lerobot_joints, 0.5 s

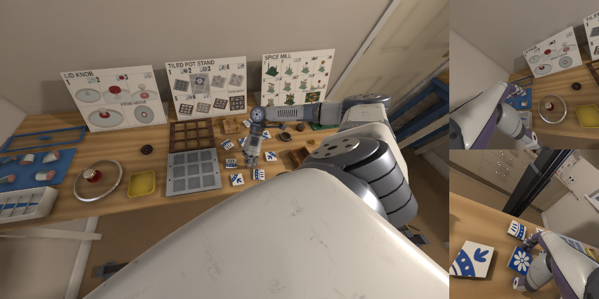R joints 31 71 -63 97 106 -76 -116, 327 -362 15, 0 0 -100, -63 78 0, 64, tips 15 7 124, 23 86 125, 6 86 125, -10 40 66, -21 39 59. L joints 91 60 -58 113 74 -97 47, 522 275 448, 0 0 -100, -100 0 0, 96, tips 15 12 123, 21 -106 124, 4 -106 125, -13 -107 122, -28 -104 102. Torso joints 784. Base. Head -35 57. Camera 107 -40 662, 44 -31 -84, -57 -82 0
{"right_j1.pos": 31.2, "right_j2.pos": 71.5, "right_j3.pos": -63.2, "right_j4.pos": 96.8, "right_j5.pos": 105.7, "right_j6.pos": -75.7, "right_j7.pos": -116.4, "right_grip.pos": 67, "right_thumb_x.pos": 14.9, "right_thumb_y.pos": 7.1, "right_thumb_z.pos": 124.1, "right_index_x.pos": 23.5, "right_index_y.pos": 86.3, "right_index_z.pos": 125.5, "right_middle_x.pos": 6.3, "right_middle_y.pos": 86.3, "right_middle_z.pos": 125.1, "right_ring_x.pos": -9.9, "right_ring_y.pos": 40.2, "right_ring_z.pos": 66.2, "right_little_x.pos": -21.5, "right_little_y.pos": 39.1, "right_little_z.pos": 59.4, "left_j1.pos": 91.2, "left_j2.pos": 60.1, "left_j3.pos": -57.7, "left_j4.pos": 113.4, "left_j5.pos": 74.4, "left_j6.pos": -96.9, "left_j7.pos": 47.4, "left_grip.pos": 100, "left_thumb_x.pos": 15.1, "left_thumb_y.pos": 12.0, "left_thumb_z.pos": 123.1, "left_index_x.pos": 21.1, "left_index_y.pos": -105.7, "left_index_z.pos": 124.2, "left_middle_x.pos": 4.0, "left_middle_y.pos": -106.2, "left_middle_z.pos": 125.3, "left_ring_x.pos": -12.5, "left_ring_y.pos": -106.9, "left_ring_z.pos": 121.5, "left_little_x.pos": -28.1, "left_little_y.pos": -104.4, "left_little_z.pos": 102.2, "t1.pos": 784.2, "forward.pos": 0.0, "left.pos": 0.0, "turn_left.pos": 0.0, "pan.pos": -35.0, "tilt.pos": 57.2}

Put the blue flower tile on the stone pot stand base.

{"right_j1.pos": 31.2, "right_j2.pos": 71.6, "right_j3.pos": -63.2, "right_j4.pos": 96.9, "right_j5.pos": 105.7, "right_j6.pos": -75.6, "right_j7.pos": -116.4, "right_grip.pos": 35, "right_thumb_x.pos": 14.9, "right_thumb_y.pos": 22.4, "right_thumb_z.pos": 124.2, "right_index_x.pos": 23.5, "right_index_y.pos": 71.9, "right_index_z.pos": 125.5, "right_middle_x.pos": 6.3, "right_middle_y.pos": 71.2, "right_middle_z.pos": 125.2, "right_ring_x.pos": -9.6, "right_ring_y.pos": 40.6, "right_ring_z.pos": 65.6, "right_little_x.pos": -21.5, "right_little_y.pos": 39.3, "right_little_z.pos": 59.8, "left_j1.pos": 91.2, "left_j2.pos": 60.1, "left_j3.pos": -57.7, "left_j4.pos": 113.4, "left_j5.pos": 74.4, "left_j6.pos": -96.9, "left_j7.pos": 47.4, "left_grip.pos": 100, "left_thumb_x.pos": 15.1, "left_thumb_y.pos": 12.0, "left_thumb_z.pos": 123.1, "left_index_x.pos": 21.1, "left_index_y.pos": -105.7, "left_index_z.pos": 124.2, "left_middle_x.pos": 4.0, "left_middle_y.pos": -106.2, "left_middle_z.pos": 125.3, "left_ring_x.pos": -12.5, "left_ring_y.pos": -106.9, "left_ring_z.pos": 121.5, "left_little_x.pos": -28.1, "left_little_y.pos": -104.4, "left_little_z.pos": 102.2, "t1.pos": 784.0, "forward.pos": 0.0, "left.pos": -0.1, "turn_left.pos": 0.0, "pan.pos": -35.0, "tilt.pos": 57.2}
